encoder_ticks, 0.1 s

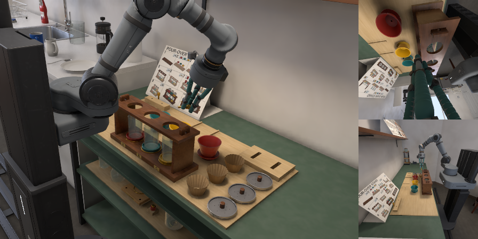R joints 85 -53 24 100 -1 84 -12, 385 -219 1026, 1 44 -90, -82 -51 -26, 18. Torso joints 769. Base. Camera -359 -934 1500, 62 63 -46, 73 -68 5
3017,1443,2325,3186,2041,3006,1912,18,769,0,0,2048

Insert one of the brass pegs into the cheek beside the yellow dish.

3052,1529,2419,3045,1962,3205,1762,9,771,0,0,2048
